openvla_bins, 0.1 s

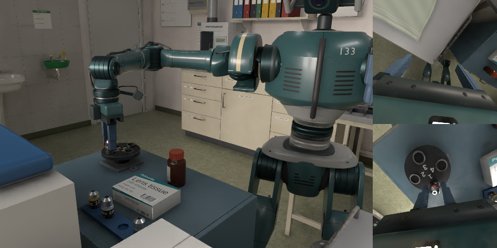R -213 54 859, -1 96 28, 55 24 -80, 31. L 341 -39 458, 0 96 30, -92 -12 36, 110. Base. Camera 381, 0 -96 -30

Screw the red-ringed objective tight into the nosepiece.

128 128 129 128 128 128 72 128 128 128 128 128 128 255 128 128 128
